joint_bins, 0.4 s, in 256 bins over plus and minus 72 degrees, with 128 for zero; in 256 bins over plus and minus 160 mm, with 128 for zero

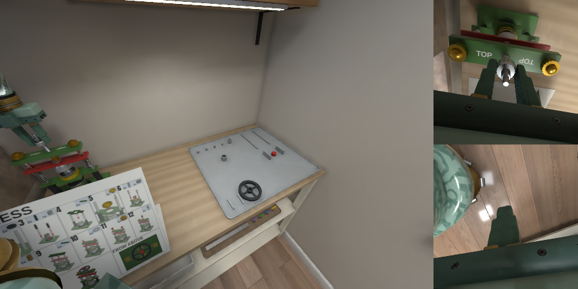R joints -4 11 -26 35 -4 -15 -3, 151 -289 466, 19 -5 -98, 66 -73 17, 0. L joints 60 86 -30 54 125 -138 -119, 306 737 1127, 0 0 -100, 71 -71 0, 27. Torso joints 375. Base. Head 20 38. Camera 134 29 1425, 74 27 -61, 34 -94 0

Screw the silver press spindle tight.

128 128 128 128 128 128 128 0 122 128 135 129 128 127 50 44 128 128 128 128 128 128
